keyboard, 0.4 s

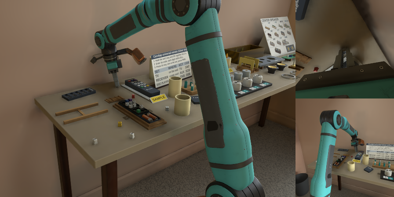R -139 449 1229, 21 98 4, -14 -1 99, 10. Camera 470, 1 39 92, 100 -3 0

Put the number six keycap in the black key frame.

> d3 r49 s25 q3 x2
